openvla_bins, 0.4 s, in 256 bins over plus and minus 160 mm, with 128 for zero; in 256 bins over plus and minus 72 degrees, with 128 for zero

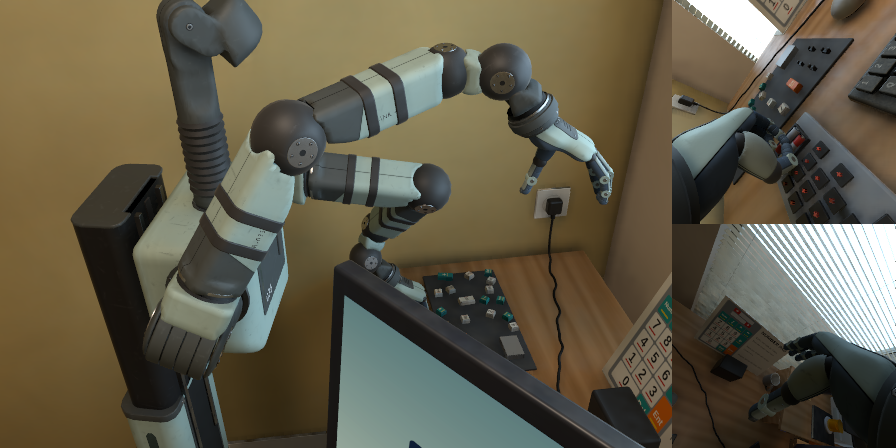R 317 -49 934, 5 83 56, 99 4 -16, 81, tips 13 -10 103, 18 89 104, 3 90 105, -11 90 102. L 174 217 1529, 7 83 56, -100 9 0, 0, tips 15 -34 89, 16 -43 91, 6 -36 59, -8 -34 53. Base. Camera 1065, -6 -83 -56

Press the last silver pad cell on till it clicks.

129 128 128 128 128 128 255 128 128 128 128 128 128 128 128 128 128 128 128 128 123 123 128 128 128 0 128 128 128 128 128 128 128 128 127 128 128 127 128 128 128
